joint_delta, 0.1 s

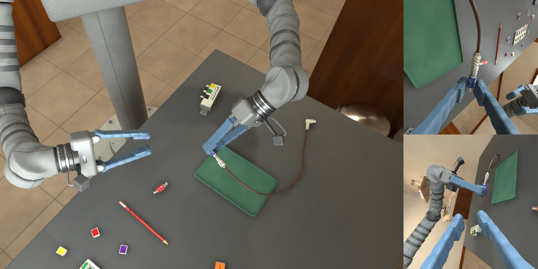R joints 33 18 -17 88 -110 93 -29, 570 -21 156, 3 98 -20, 49 -19 -85, 26. L joints 62 42 -60 79 -97 85 10, 614 140 97, 3 -73 -69, 14 -68 72, 12. Camera 970 -50 834, -47 21 -86, 38 93 2

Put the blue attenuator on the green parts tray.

R499503501503504503495500 L594463409461407579530495
